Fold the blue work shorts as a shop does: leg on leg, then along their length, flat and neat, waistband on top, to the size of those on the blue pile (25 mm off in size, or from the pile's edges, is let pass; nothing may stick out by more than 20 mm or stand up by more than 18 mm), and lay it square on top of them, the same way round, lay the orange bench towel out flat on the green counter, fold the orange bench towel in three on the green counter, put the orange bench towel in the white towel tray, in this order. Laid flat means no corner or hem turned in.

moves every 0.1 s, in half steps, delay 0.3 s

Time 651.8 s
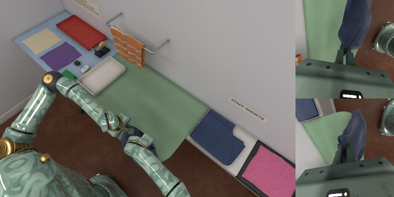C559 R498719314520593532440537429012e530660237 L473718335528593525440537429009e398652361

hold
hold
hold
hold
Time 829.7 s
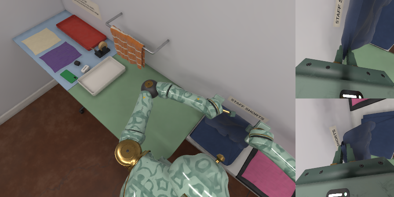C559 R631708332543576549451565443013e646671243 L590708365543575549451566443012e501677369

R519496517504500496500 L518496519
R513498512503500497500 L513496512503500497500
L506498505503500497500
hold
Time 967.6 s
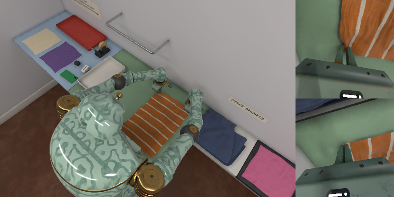C559 R569781390500600500434499425003e548707324 L518782430500600500434500425011e454709402

L500506500
hold
hold
hold
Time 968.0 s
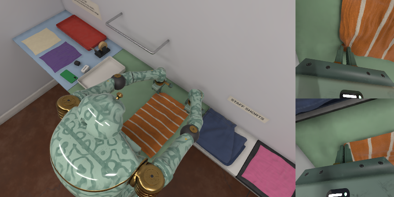C559 R569781390500600499434499425003e548707324 L518782430500600500434500425011e454709402

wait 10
R499506499500498500490 L499504501500500500495
hold
R501506499500500500500 L499504499500500500495
L499504499500500500495
hold
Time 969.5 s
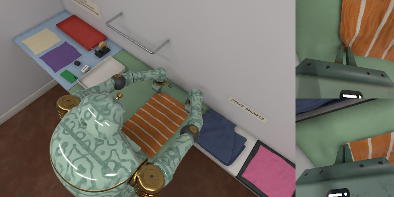C559 R569781390500600500434500425003e549707323 L518782430500600500434500425009e453709403

hold
hold
R499502499 L499500499
R498498496501500499500 L497496497
R497492494 L497490497
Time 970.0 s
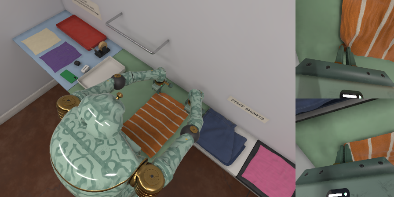C559 R569781390500600500434500425003e549707323 L518782430500600501434500425009e453709403

R495486493503500497500 L496482496501500499500
R493480493503500497500 L495478493503500497500
R491480492503500497500 L492478490503500497500
R491480489504500498500 L492478490503500497500
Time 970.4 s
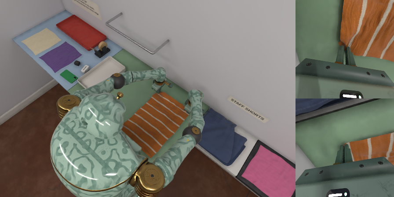C559 R569780389501600501434501425003e553707320 L518780430500600501434500425002e451708405

R491480486504500498500 L490480491503500497500
R491480486503500497500 L488480489503500497500
R488480486503500497500 L490480488503500497500
R487484488503500497500 L491484489503500497500
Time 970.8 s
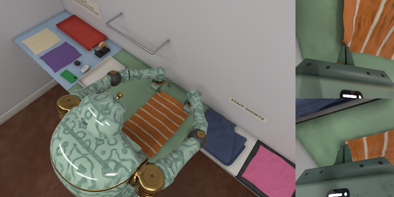C559 R567776387503600504434505425003e558705314 L516776428502600503434504425002e445707410

R490488488 L491488489503500497500
R492490490501500499500 L491490492
R494492492 L493492493501500499500
hold
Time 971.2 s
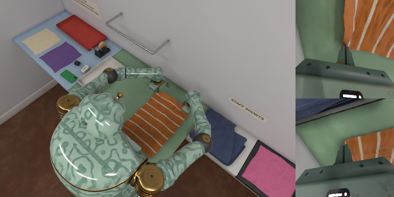C559 R565773385506600506434508425003e562703310 L514772426505600505434507425002e439706413

hold
hold
hold
R496494496501500499500 L497494497
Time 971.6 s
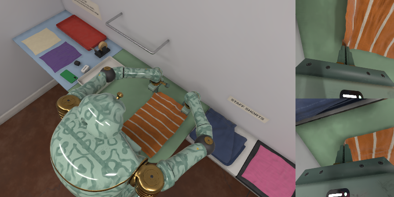C559 R564771384506600506434509425003e563703308 L513771425506600506434508425002e438706414

R493490493 L494490492503500500500
R491484489503500497500 L490482488504500498500
R488478484506500497500 L488478486504500496500
R485474481506500497500 L485474484504500496500
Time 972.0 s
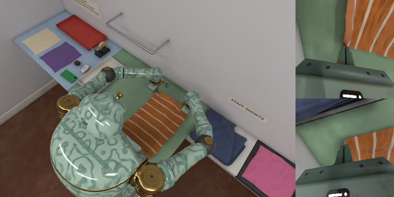C559 R564771383506600507434509425003e563702308 L513771424506600506434508425002e438705414

R482474478504498496500 L482474478504500496500
R482474478504498496500 L479474478507500495500
R482476478504500496500 L479476478507498495500
R480478477504500496500 L480476477504500496500
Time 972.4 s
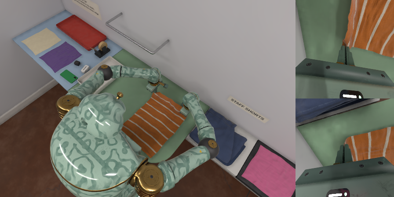C559 R561766380509599511435514426003e567700302 L510766421508599510434513426002e431703417

R479480476507500495500 L480478477505500494500
R479480476508500494500 L479478476508500494500
R479478476508500491500 L478480474510500492500
R479480476508500491500 L478482474510500492500
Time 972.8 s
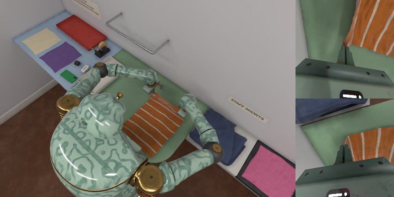C559 R557761375513598515436519426003e570697297 L506761416512598514435519426002e426701420

R478484474510500492500 L476482476510500492500
R478488474510500492500 L478486474510500492500
R479492473508500491500 L478492474510500492500
R478498474508500491500 L479500476510500492500
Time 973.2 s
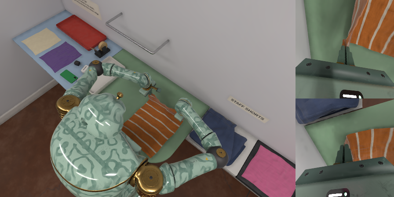C559 R552757370519596521437528428003e572695292 L501757411518596521437528428002e420699421

R479504476510500492500 L478506477510500492500
R480512477510500492500 L479512476508500491500
R480518477510500492500 L479516476508500491500
R480522477508500491500 L479520478510500492500
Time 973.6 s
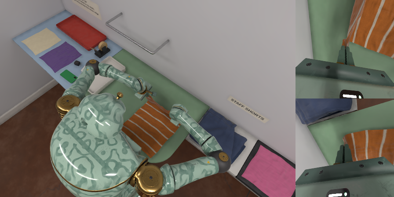C559 R547755364525593528439538430003e573696288 L496755405524593528439537430002e416700422

R480524477508500491500 L479522478510500492500
R479522478511500491500 L479524478510500492500
R480524477510500492500 L480524477510500492500
R482522478508500491500e496520496 L482524478510500492500e495520493
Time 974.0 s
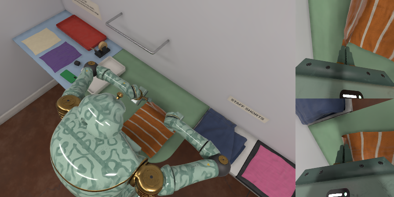C559 R543760359530589534442546433003e573700285 L491759400530589534441545433002e413704421

R482522478507500493500e494520497 L482522481508500494500
R481524480508500494500e493524496 L481522480508500494500
R481524480508500494500 L481524480508498494500
R482524478507500493500 L481526480507500493500
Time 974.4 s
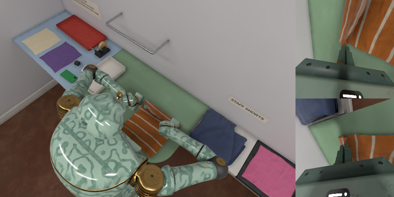C559 R539765355536584541445554436003e572705284 L487765396535585540444553437002e411709419

R483526480507500493500 L482526481508500494500
R482526481508500494500 L482526481508500494500
R485526481508500494500 L485526481508500494500
R488524484505500494500 L485524484505500494500
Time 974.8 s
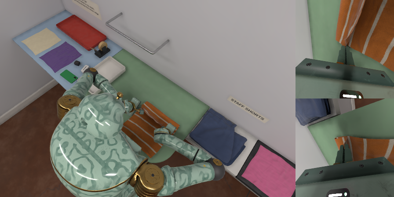C559 R536770351539580545447559439003e571710283 L484769392539581544447559439002e410713418

R488522486504500496500 L488522486504500496500
R490516491504500496500 L491516489504500496500
R494510492503500497500 L494510492
R497506494 L496506496
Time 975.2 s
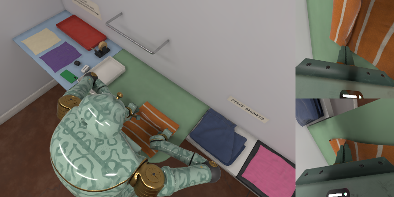C559 R532776347543576549450565443003e568717281 L480776388543576549450565443002e408721414

hold
hold
L500498500
R500498500500500500517 L500498500501500501518
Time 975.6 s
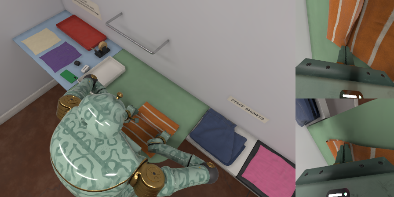C559 R531778345544574550451567444003e567719281 L479778386544575550451566444002e407722413

hold
hold
hold
hold
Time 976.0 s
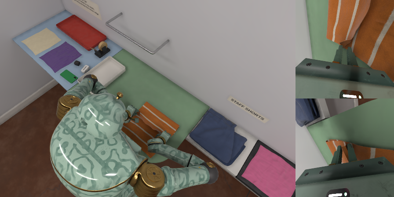C559 R531778345544574550451567444020e567719281 L479778386544575550450566444020e408723413

R497500497 L499498499
R494498495499500501500 L497498494497500500500
R492496490496500504500 L492496490494500503500
R491494489495500506500 L490494488493500505500
R488492486492500506500 L488492486492500506500
R487490485490500508500 L487492485491500510500e505490507
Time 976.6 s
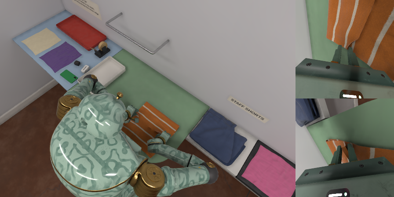C559 R530778344543575550451566443020e567719280 L478778386543576549450565443020e407722413

R487490485489500509500 L487492485491500510500
R488492486488500510500e506486505 L488492486489500509500
R488492486488500510500e507484507 L488492486489500509500
R488490486489500509500 L490490488489500509500
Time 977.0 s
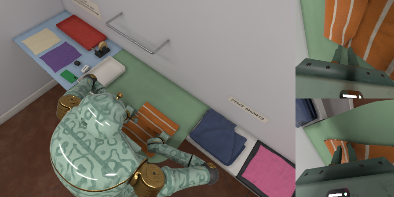C559 R527776342539581545447559439020e567718280 L475776383538581544446558439020e408721414

R490492488490500508500 L491492489489500509500
R491494489492500509500 L492494490490500508500
R494496492493500507500 L493496493493500507500
R494496495494500503500 L496496496496500504500
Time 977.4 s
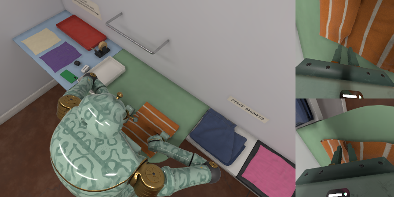C559 R525775339534586538444551435020e568716281 L473775380533586538443550435020e408720415

hold
L499498499499500501500
hold
hold
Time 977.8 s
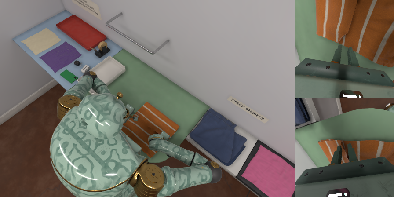C559 R524774337529590533441545432020e569714282 L472774379529590533441544433020e408718416

hold
hold
R500496500 L500496500
R500482500e493502480 L500484500e485500489
R500466500e484496467 L499466501501500499500e474492479
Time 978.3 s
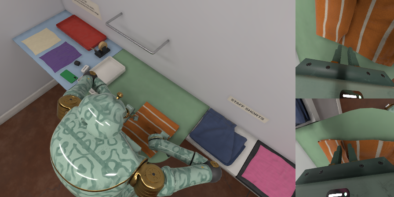C559 R524774337529590533441545432020e569714282 L472773379528590533440543432020e408718416

R500454497e481486464 L497454500e472480477
R499450499e482482470 L497450497e479478478
R500452500e482482473 L500452500e481478480
R500462500e480482474 L499462501e479480478
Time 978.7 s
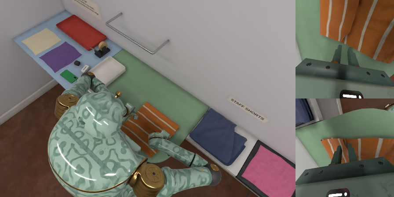C559 R524767337529590533441544432020e566713276 L472767379529590533441544432020e404716413

R499476499e480490474 L500476500e480488477
Re483504480 L500492500500500500500e486502482
Le494508492
hold
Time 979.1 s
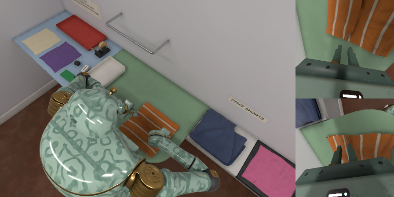C559 R524759337529590533441544432020e562709271 L472758379529590533441544432020e400711408

hold
hold
R501500501497500503480 L503500500499500501480
R505504507496500504500 L509504502496500504500
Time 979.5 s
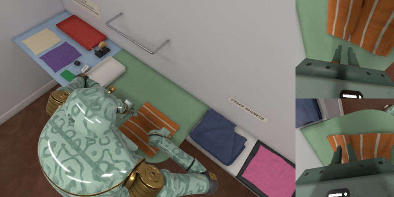C559 R524759337530590533441544432020e561711270 L472759379529590533441544432020e399712407

R509508511495500506500 L514508505493500505500
R510510512492500509500 L516510506492500506500
R511512515491500510500 L519512509489500509500
R512516516489500509500 L523514510488500510500
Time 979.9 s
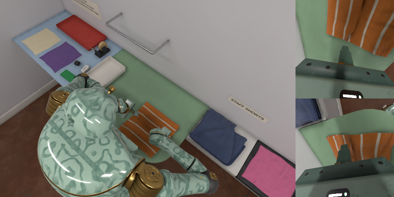C559 R525760339527591531440541431000e562710271 L474760379527592530440540431000e401712407

R514518518488500510500 L523516510488500510500
R512518516489500512500 L519518509488500510500
R512518514489500512500 L517520510489500509500
R512518514488500510500 L517520510489500509500
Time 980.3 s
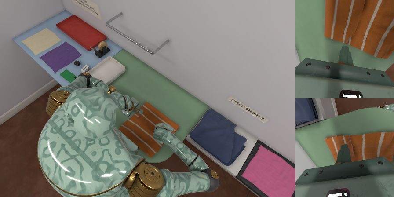C559 R528763342520595522437530428000e562708273 L478763382519596522437529428000e405711408

R512520514488500510500 L516522512488500510500
R510522512491500510500 L516522512488500510500
R510524512491500510500 L513524512489500509500
R509526511489500509500 L512524511489500509500
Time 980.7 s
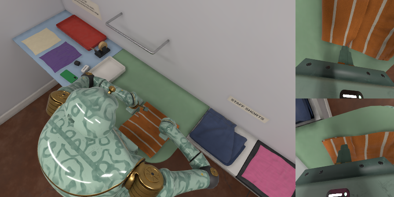C559 R530768345512598514435518426000e562708276 L482768384512598514435518426000e409711407

R505526507489500509500 L507528507488500508500
R501528501490500508500 L500528503490500508500
R497526494492500506500 L491528498492500506500
R490522488493500507500 L484526494492500506500
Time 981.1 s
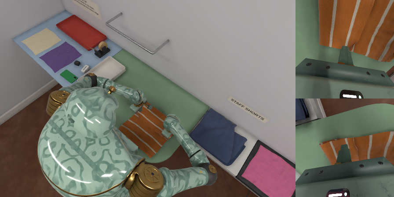C559 R532774348504600505434507425000e561709279 L485774387504600505434507425000e413712406

R487516485 L480518492
R485510484 L476508491
R483504480 L474504490
R482502481 L474502490
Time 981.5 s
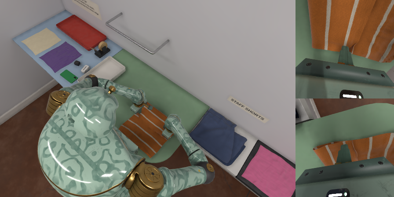C559 R531779346499600500434500425000e559711279 L482779386500600500434500425000e412714405

R487500485 L478500494
R491500489 L484500496
R495500493 L491500498
hold
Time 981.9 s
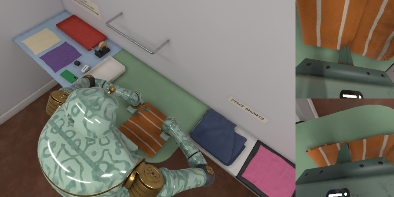C559 R527780342500600501434500425000e559712277 L477780384500600500434500425000e407714405

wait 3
L499498499
hold
hold
L500500500
hold
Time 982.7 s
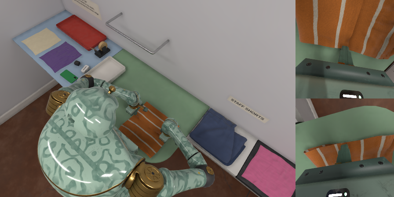C559 R527780341500600501434500425000e559712277 L476780384500600500434500425000e406714406

hold
R500500500
R500502500 L500502500
R500504500
L499502499
R499502499 L499502499
R499504499 L499504499
L500504500
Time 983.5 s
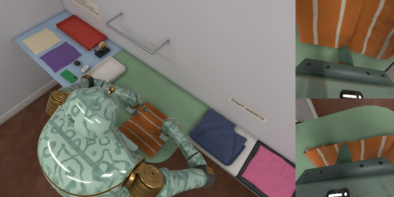C559 R527780341500600501434500425000e559712277 L476780384500600500434500425000e406714405

R500502500
R500502500 L500500500
hold
hold
